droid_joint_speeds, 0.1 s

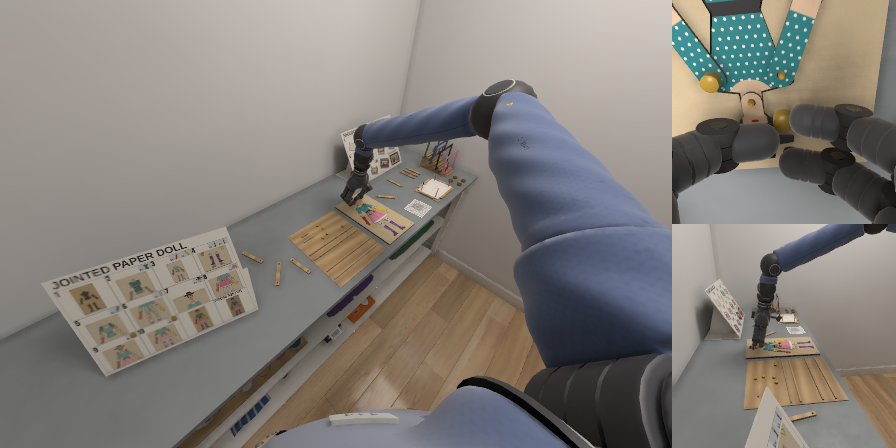R joints 99 31 -125 72 -54 12 23, 980 -307 38, 15 6 -99, -37 93 0, 2, tips 0 -15 159, 15 12 161, -15 8 159. Torso joints 716. Base. Camera 139 -25 732, 70 -16 -69, -22 -97 0

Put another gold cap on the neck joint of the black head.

[-0.09, -0.05, -0.02, -0.21, 0.03, 0.07, -0.09, 1.00, 0.000, 0.000, 0.000, 0.000, 0.000, 0.000, 0.000, 0.000, 0.000, 0.000, 0.000, 0.000, 0.00]
